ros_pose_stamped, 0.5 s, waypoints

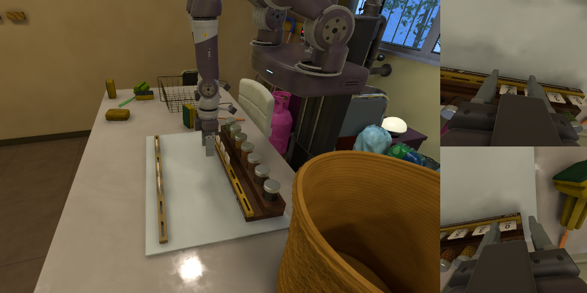R 324 -139 122, 0 1 -100, 0 -100 -1, 59. L 364 103 117, 0 0 -100, 0 -100 0, 59. Base. Camera 512 809 582, -22 -81 -54, -97 24 3
right_pose: {position: {x: 0.3236, y: -0.1386, z: 0.1220}, orientation: {x: -1.000, y: -0.001, z: -0.001, w: 0.003}}
right_gripper: {position: 0.0585}
left_pose: {position: {x: 0.3638, y: 0.1025, z: 0.1172}, orientation: {x: -1.000, y: -0.001, z: 0.000, w: 0.002}}
left_gripper: {position: 0.0585}
base: {forward: 0.0000, left: 0.0000, turn_left: 0.000}

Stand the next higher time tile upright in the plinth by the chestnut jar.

right_pose: {position: {x: 0.3237, y: -0.1386, z: 0.1219}, orientation: {x: -1.000, y: -0.001, z: -0.001, w: 0.003}}
left_pose: {position: {x: 0.5327, y: 0.0983, z: 0.0929}, orientation: {x: -1.000, y: -0.001, z: 0.000, w: 0.003}}
base: {forward: -0.0001, left: 0.0000, turn_left: 0.000}
